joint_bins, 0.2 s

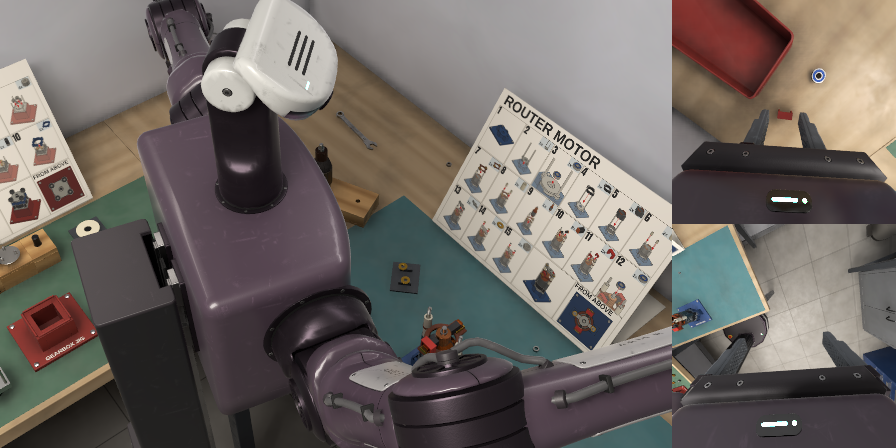R joints 4 141 -7 97 -81 51 96, 368 -490 459, 0 0 -100, 0 -100 0, 110. L joints 33 82 -117 29 6 59 -117, 171 801 44, 14 -10 -98, -59 -81 0, 42. Torso joints 855. Base. Camera -113 -636 1269, 25 61 -75, 92 -39 0

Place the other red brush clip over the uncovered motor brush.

128 128 128 128 128 128 128 255 99 117 154 111 133 133 130 98 128 128 128 128
